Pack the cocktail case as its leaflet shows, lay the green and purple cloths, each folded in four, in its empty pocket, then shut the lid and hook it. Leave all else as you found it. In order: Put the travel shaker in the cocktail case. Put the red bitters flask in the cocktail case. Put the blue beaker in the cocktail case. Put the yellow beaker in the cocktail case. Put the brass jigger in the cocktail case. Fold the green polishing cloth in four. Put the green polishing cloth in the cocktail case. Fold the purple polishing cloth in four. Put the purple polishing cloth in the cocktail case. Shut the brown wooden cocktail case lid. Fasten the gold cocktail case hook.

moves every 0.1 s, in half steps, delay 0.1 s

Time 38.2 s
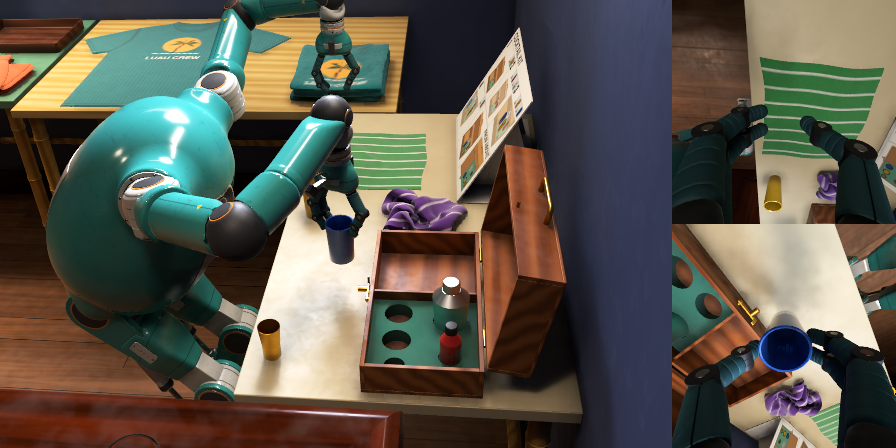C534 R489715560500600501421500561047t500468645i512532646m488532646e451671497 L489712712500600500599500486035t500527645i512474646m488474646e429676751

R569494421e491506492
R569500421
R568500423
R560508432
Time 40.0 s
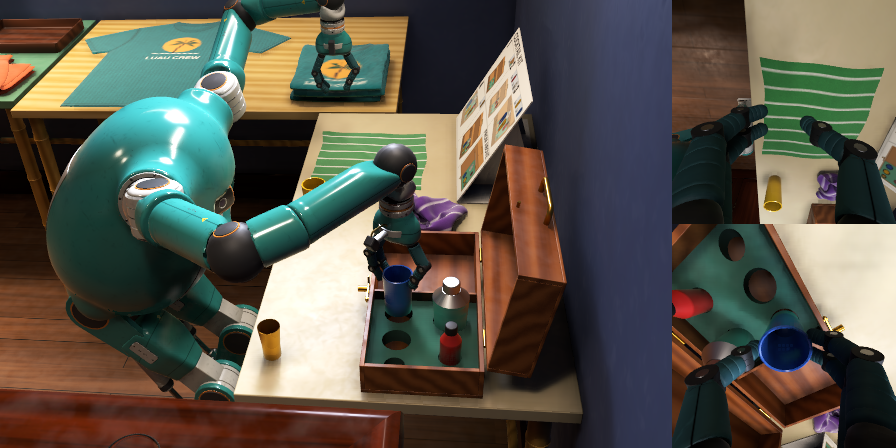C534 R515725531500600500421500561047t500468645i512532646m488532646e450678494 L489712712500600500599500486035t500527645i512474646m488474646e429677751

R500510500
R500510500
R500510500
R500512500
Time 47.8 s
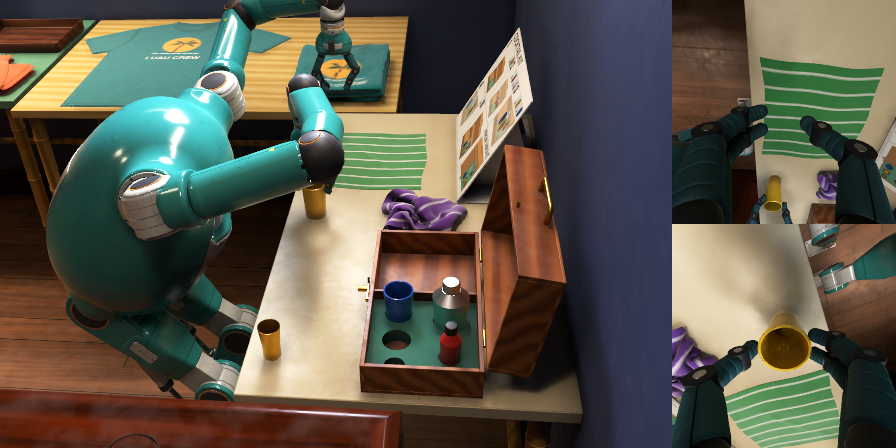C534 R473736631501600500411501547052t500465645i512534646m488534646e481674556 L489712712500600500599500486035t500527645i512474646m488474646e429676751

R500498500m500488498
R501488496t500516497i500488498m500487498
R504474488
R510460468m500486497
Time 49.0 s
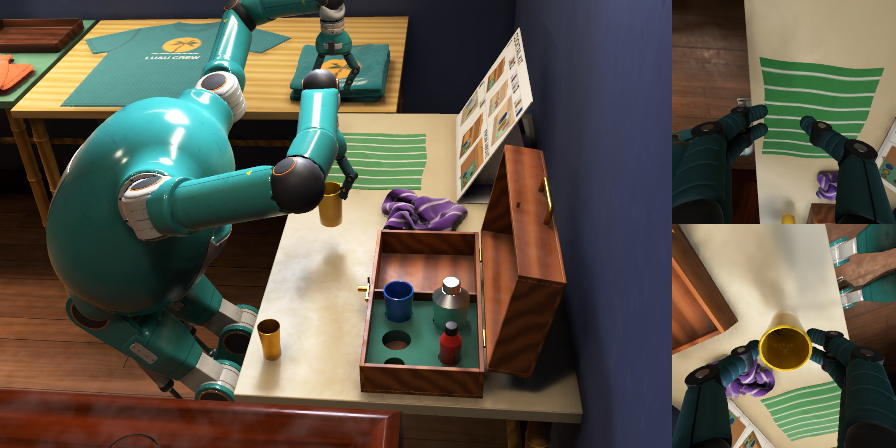C534 R484720601500600500411500546047t500468645i512532646m488532646e472670524 L489712712500600500599500486035t500527645i512474646m488474646e429677750

R534470399
R534474399
R534476399
R535478398
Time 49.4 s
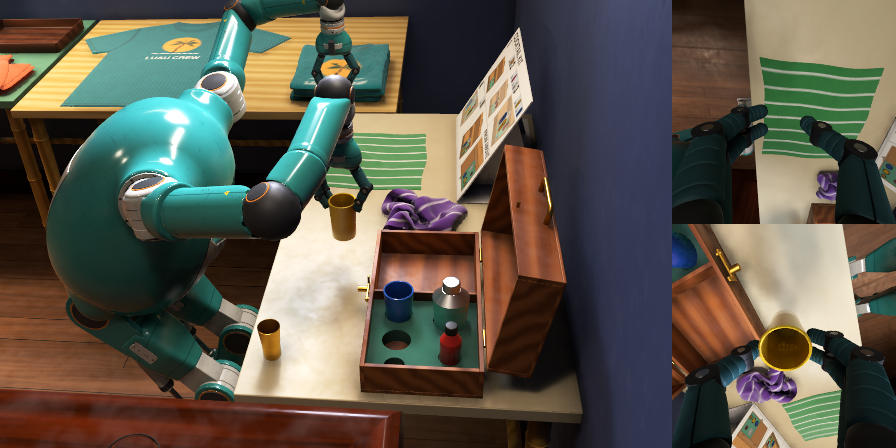C534 R492713576500600501411500546047t500468645i512532646m488532646e462671508 L489712712500600500599500486035t500527645i512474646m488474646e429677751

R535478398e456502455
R535480398e459500461
R535480398e464504468
R535486398499500502500e468506473
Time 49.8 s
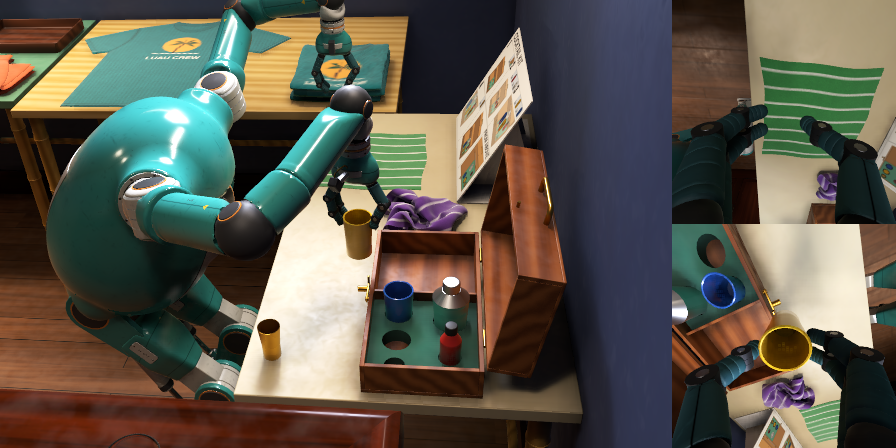C534 R498709556500600501411500546047t500468645i512532646m488532646e453672498 L489712712500600500599500486035t500527645i512474646m488474646e429677751

R535490398
R536494396
R535500398
R530508408
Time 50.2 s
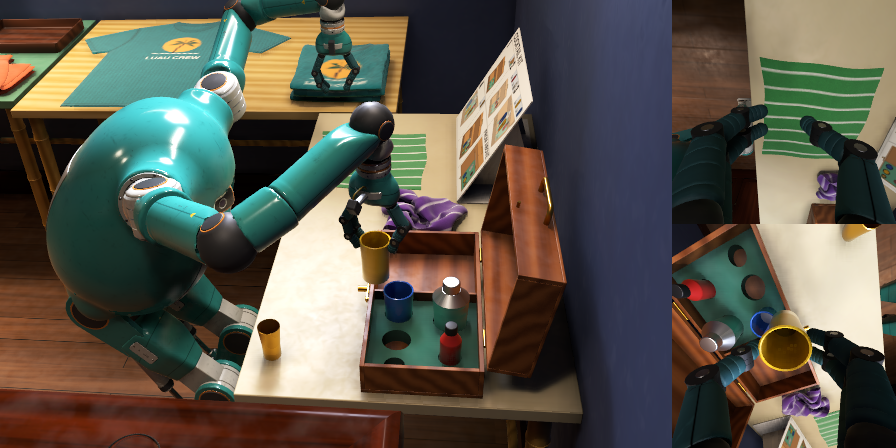C534 R506706531499600501411499546047t500468645i512532646m488532646e447674493 L489712712500600500599500486035t500527645i512474646m488474646e429677751

R527518423
R518534449
R511550474
R505558489
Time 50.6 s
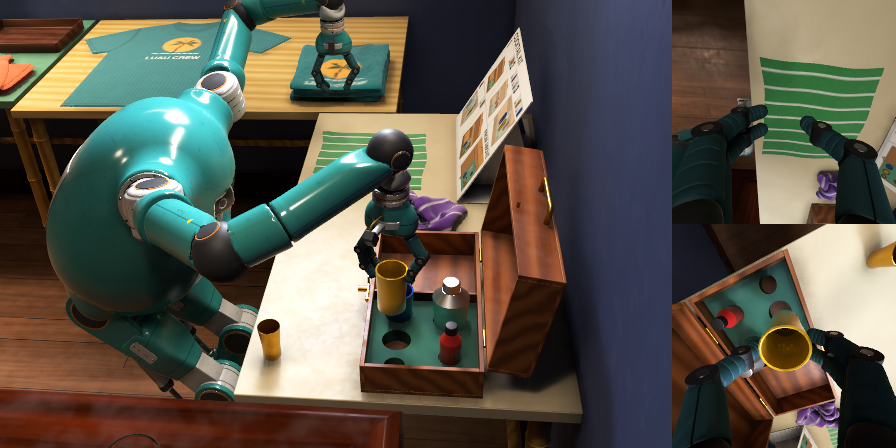C534 R512711515499600501411499546047t500468645i512532646m488532646e445676491 L489712712500600500599500486035t500527645i512474646m488474646e429677750

R501558498
R499546502
R499530502
R500514500
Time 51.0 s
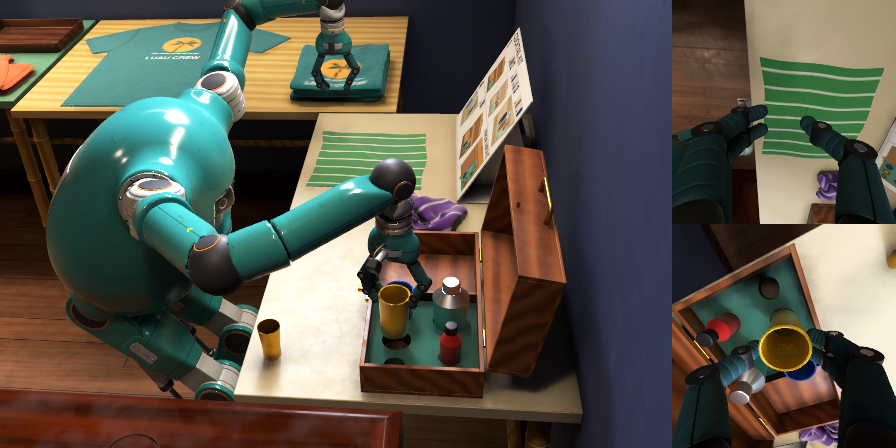C534 R512722513500600500411500546047t500468645i512532646m488532646e443680489 L489712712500600500599500486035t500527645i512474646m488474646e429677751

hold
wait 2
R502500501
R503502500
R503506500
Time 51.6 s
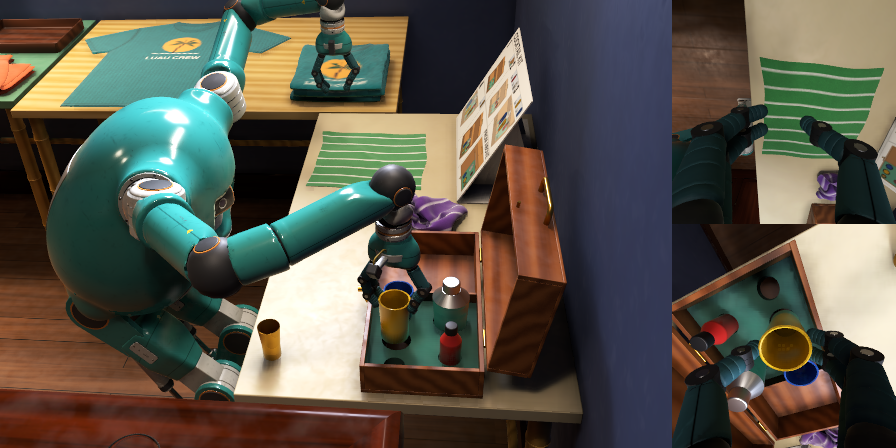C534 R512724513500600500411500546047t500468645i512532646m488532646e443681489 L489712712500600500599500486035t500527645i512474646m488474646e429677750

R503510500
R502512501
R502510501
R500510500
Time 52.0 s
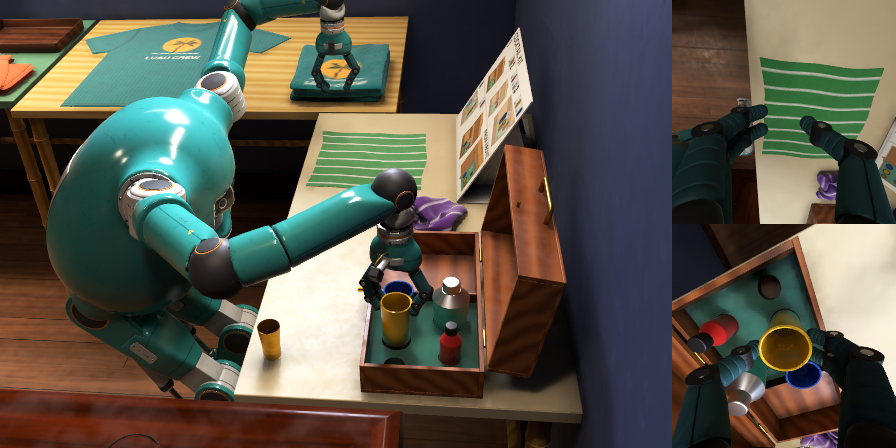C534 R513726513500600500411500546047t500468645i512532646m488532646e443682489 L489712712500600500599500486035t500527645i512474646m488474646e429677750

R500512500
R500512500
R501510498
R501510498
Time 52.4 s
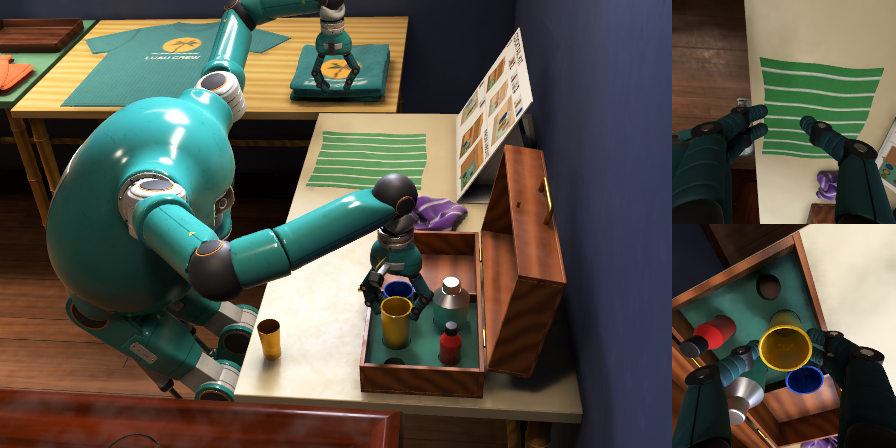C534 R513729513500600500411500546047t500468645i512532646m488532646e443683488 L489712712500600500599500486035t500527645i512474646m488474646e429677751

R500510500
R499512502
R500512500
R500510500
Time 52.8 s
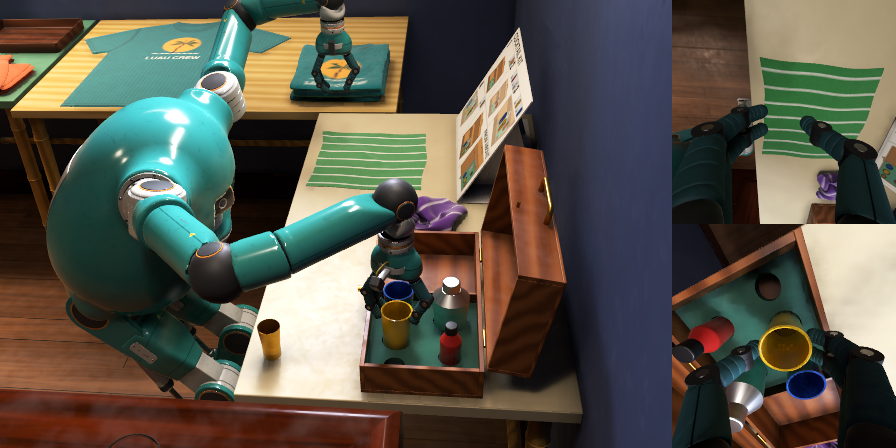C534 R513731513500600500411500546047t500468645i512532646m488532646e443683488 L489712712500600500599500486035t500527645i512474646m488474646e429677750

R500510500
R500510500
R500510500
R500510500
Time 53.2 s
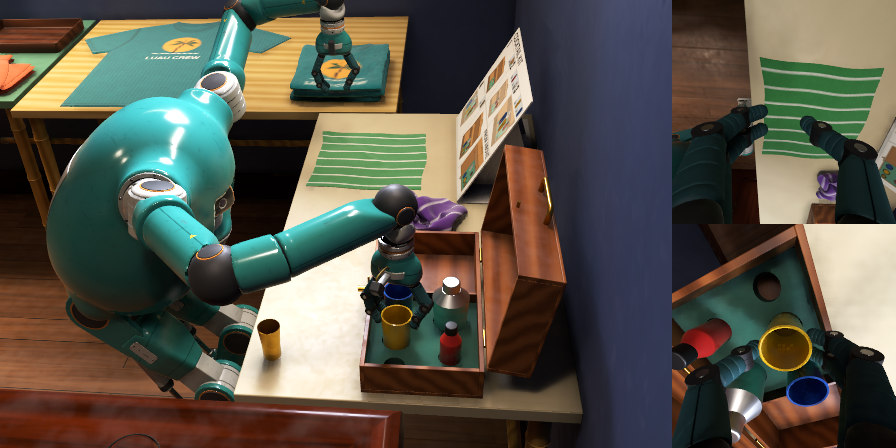C534 R513734513500600500411500546047t500468645i512532646m488532646e443684488 L489712712500600500599500486035t500527645i512474646m488474646e429677751

R500510500
hold
R500500500
hold
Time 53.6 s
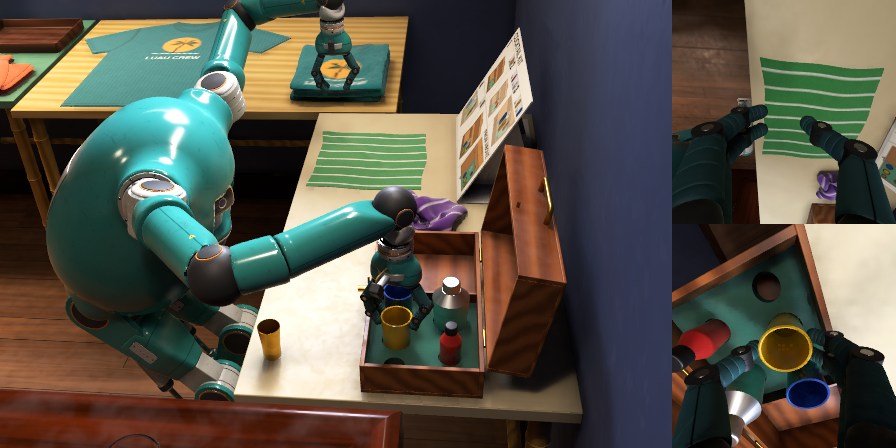C534 R513734513500600500411500546047t500468645i512532646m488532646e443684488 L489712712500600500599500486035t500527645i512474646m488474646e429677750

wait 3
Rt500511498i500492499m500491499
Rt500503500i500498500m500497500
Rt500499500i500501500m500501500
Rt500498500i500502500m500502500
Rt500497500i500503500m500503500
Rt500496500i500504500m500504500
Rt500493500i500506500m500506500
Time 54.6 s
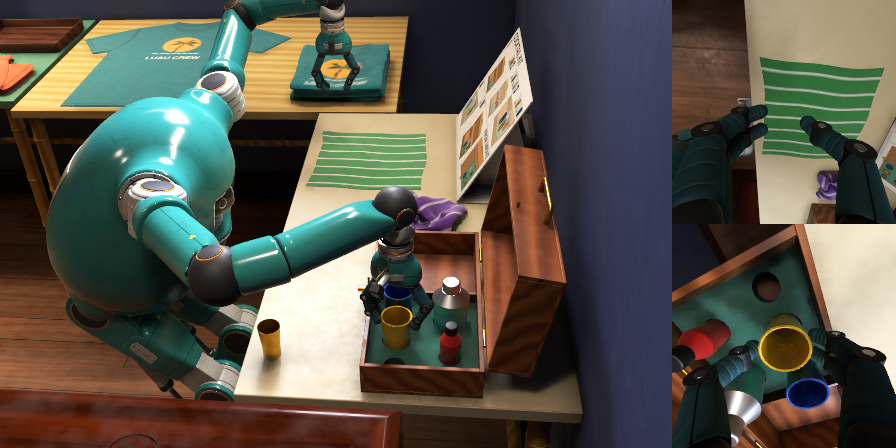C534 R513734513500600500411500546052t500465645i512534647m488534647e443684488 L489712712500600500599500486035t500527645i512474646m488474646e429677751

hold
Ri500504500
hold
R500496500
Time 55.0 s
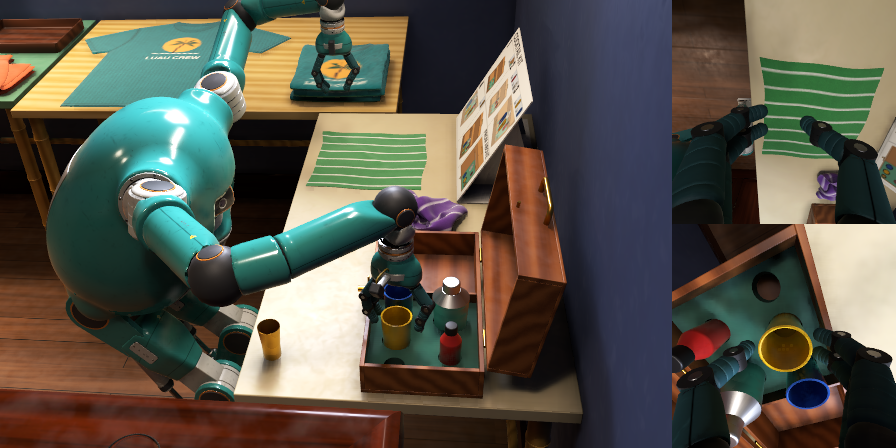C534 R513734513500600500411500546064t500459645i512540647m488540647e443684488 L489712712500600500599500486035t500527645i512474646m488474646e429677751

R500482500
R493466500
R470456501500496500500
R446458501500490500500
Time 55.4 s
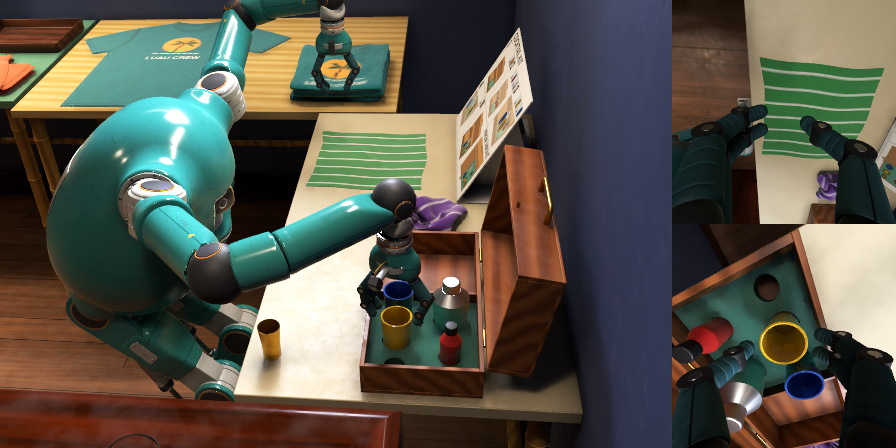C534 R512731513500600500411500546065t500458645i512541647m488540647e442683488 L489712712500600500599500486035t500527645i512474646m488474646e429677750

R418474502500486500500
R398492502500482500500
R388504503500482500500
R388510503500482500500
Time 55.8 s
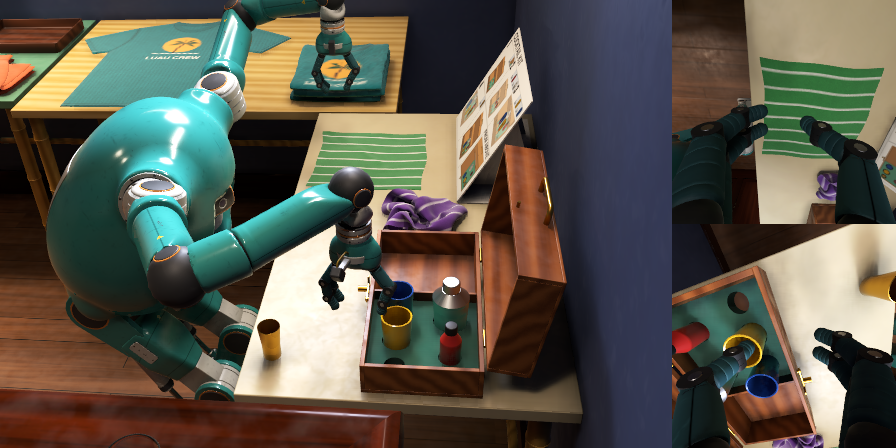C534 R493725514501600500407501536065t500458645i512541647m488540647e429680483 L489712712500600500599500486035t500527645i512474646m488474646e429677750

R390514504500480503500
R390516504500480503500
R393518503502482501500
R398516502502484501500e394486509
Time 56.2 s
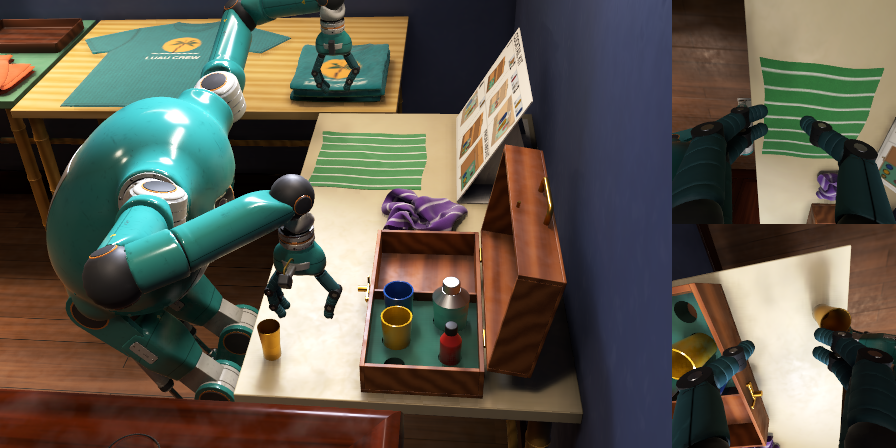C534 R470728515501600500403501522065t500458645i512541647m488540647e406676480 L489712712500600500599500486035t500527645i512474646m488474646e429677751

R423512502500486503500
R450508502500490503500
R477506501
R493502500500500500500
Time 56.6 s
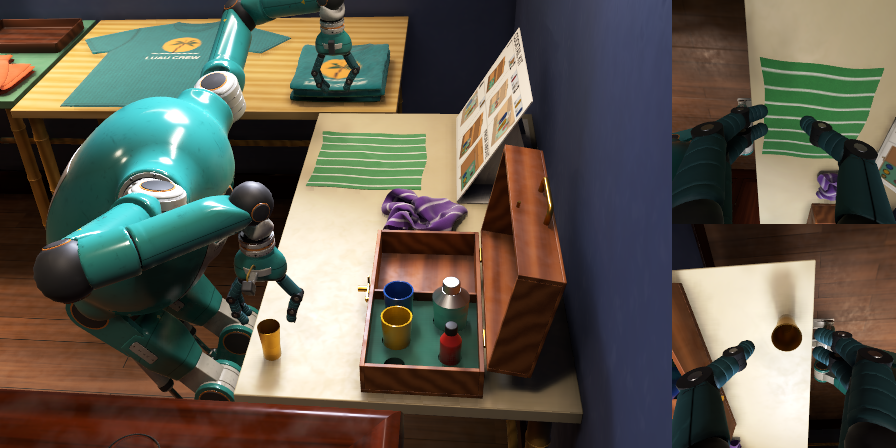C534 R455730516500600500401500514065t500458645i512541647m488540647e388674482 L489712712500600500599500486035t500527645i512474646m488474646e429677751

hold
hold
R502508501
R502516501
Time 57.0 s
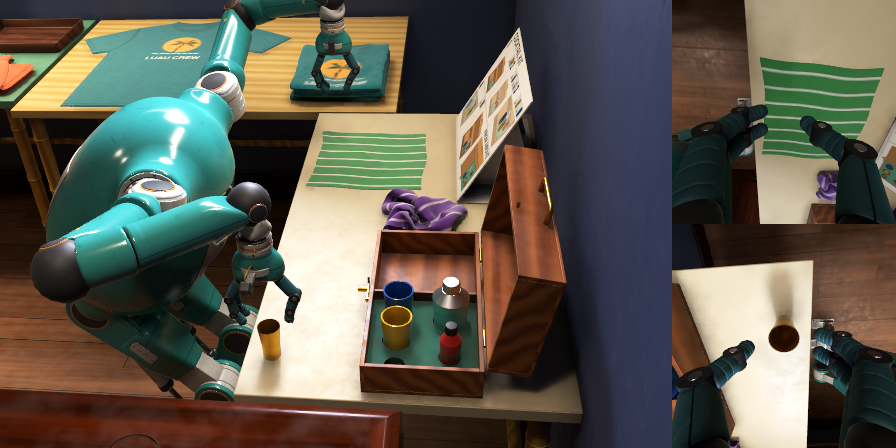C534 R454730516500600500401500514065t500458645i512541647m488540647e387674482 L489712712500600500599500486035t500527645i512474646m488474646e429677751

R502528501
R502534501
R500532500
R500522500
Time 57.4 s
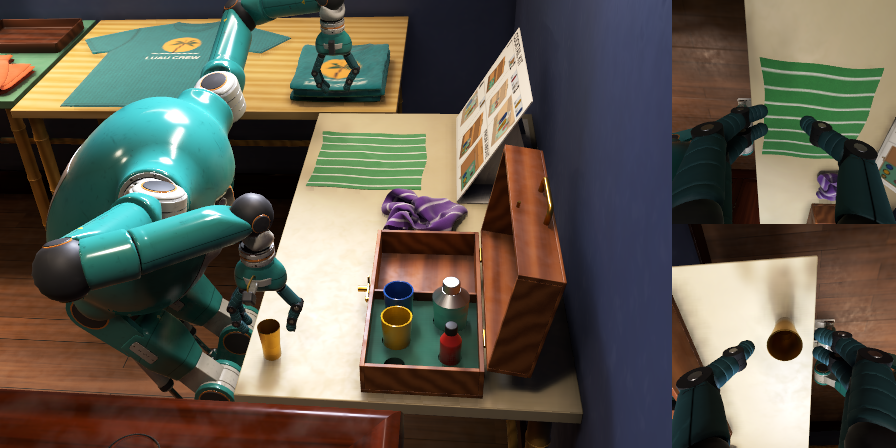C534 R455736516500600500401500514065t500458645i512541647m488540647e388673482 L489712712500600500599500486035t500527645i512474646m488474646e429677751

R500512500
hold
hold
Rt500504500i500496500m500496500
Rt500512500i500488500m500488500
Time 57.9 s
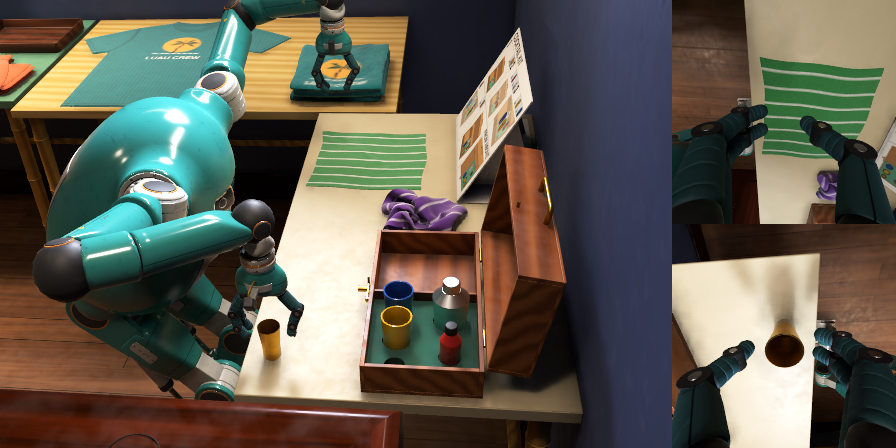C534 R455739516500600500401500514065t500458645i512541647m488540647e388673482 L489712712500600500599500486035t500527645i512474646m488474646e429677751

Rt500512500i500488500m500488500
Rt500512500i500488500m500488500
Rt500505500i500496500m500496500
Rt500505499i500496499m500496499
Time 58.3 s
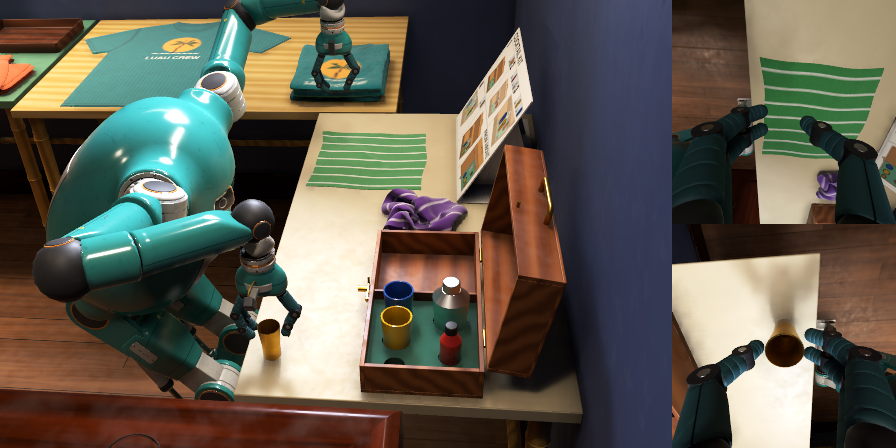C534 R455739516500600500401500514044t500469646i512531647m488530647e388673482 L489712712500600500599500486035t500527645i512474646m488474646e429677751

Rt500510497i500492498m500492498
Rt500515495i500488497m500488497
R500498500t500512496i500492498m500489497
R503486500t500511497i500492498m500489497
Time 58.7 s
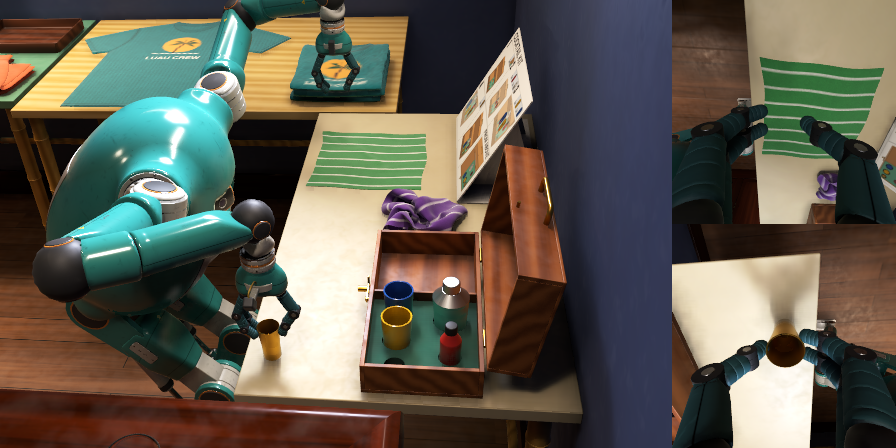C534 R455739516500600500401500514033t500475645i512524646m488526646e388673482 L489712712500600500599500486035t500527645i512474646m488474646e429677751

R509470497t500509498i500494499m500491498
R527456492
R549446485i500493499m500490498
R569444478t500512497i500492498m500489497
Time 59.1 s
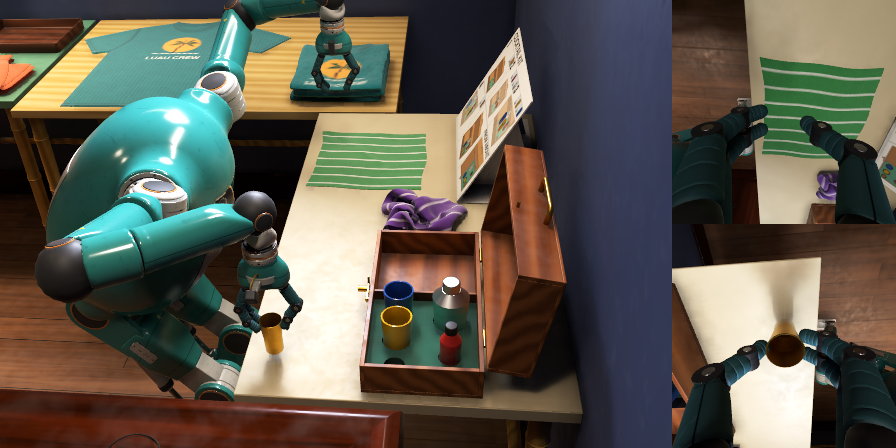C534 R456734515500600500401500514033t500475645i512524646m488526646e390673482 L489712712500600500599500486035t500527645i512474646m488474646e429677750

R583448472t500513496i500491498m500488497
R590452472t500514495i500491497
R591452471500500500500
R591456471t500514496m500487497
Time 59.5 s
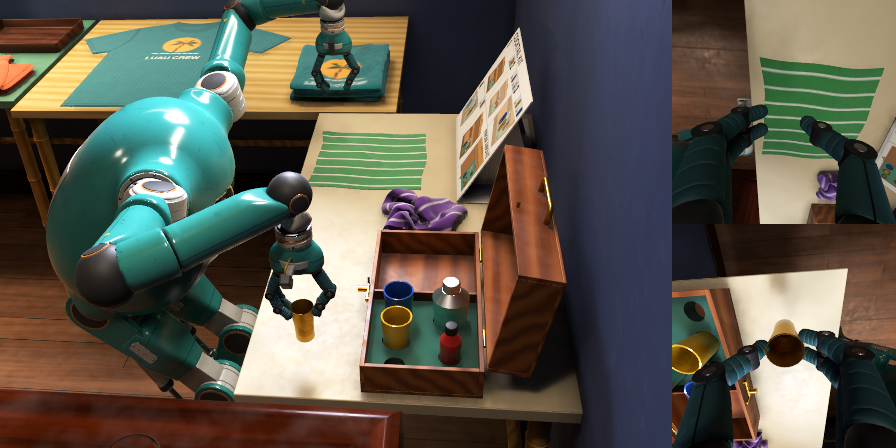C534 R472723510500600500401500514033t500475645i512524646m488525646e406676480 L489712712500600500599500486035t500527645i512474646m488474646e429677750

R593460472e592506515
R595464471e590504521
R594468470e588502527
R585486472e575504528
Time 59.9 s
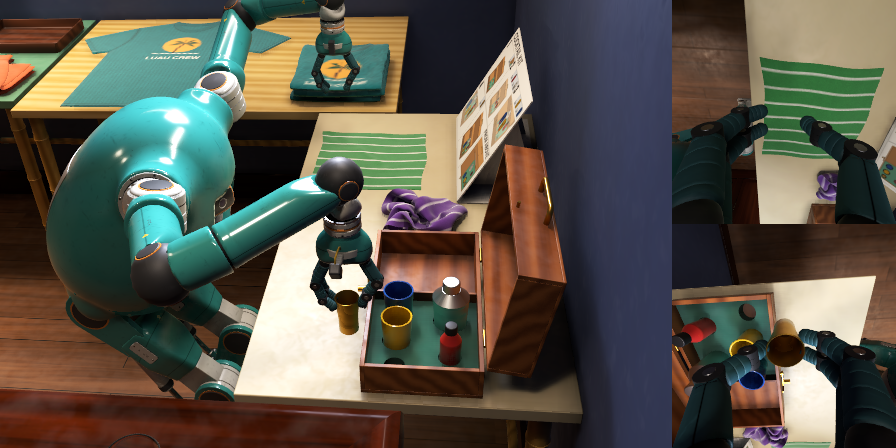C534 R492714504500600501401499514032t500475645i512524646m488525647e426678482 L489712712500600500599500486035t500527645i512474646m488474646e429677750

R572504477e561504525
R547528484498500499500
R526546491
R509558494
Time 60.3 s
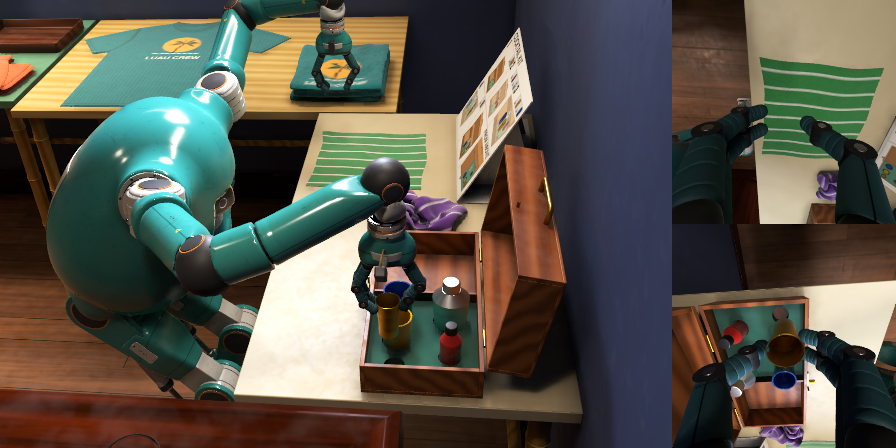C534 R509712498499600500401499514032t500475645i512524646m488525647e439679487 L489712712500600500599500486035t500527645i512474646m488474646e429677751

R501558498
R500544500
R500528500
R500514500
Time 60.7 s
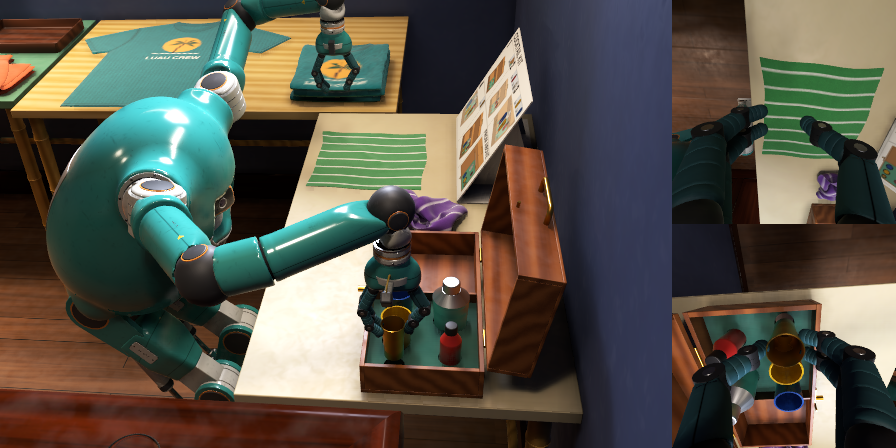C534 R510725497500600500401500514032t500475645i512524646m488525647e438683486 L489712712500600500599500486035t500527645i512474646m488474646e429677750

hold
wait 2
R500500500
R498504499
R498508499
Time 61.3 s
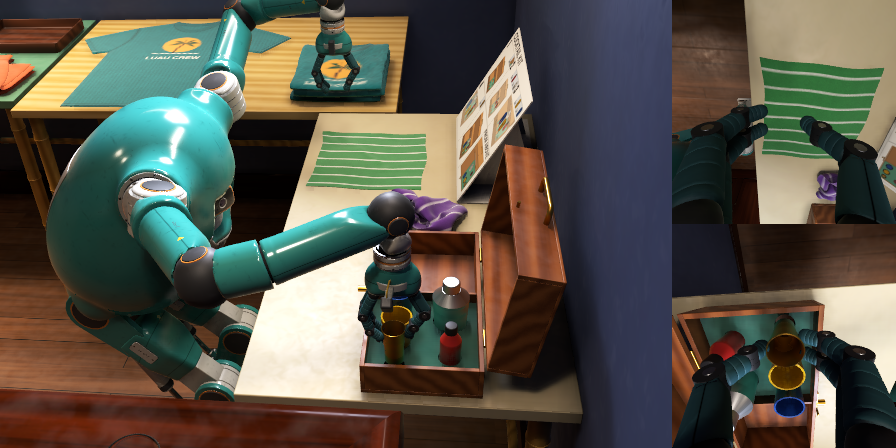C534 R510727497500600500401500514032t500475645i512524646m488525647e438683485 L489712712500600500599500486035t500527645i512474646m488474646e429677751

R498510499
R500510500
R500510500
R500512500
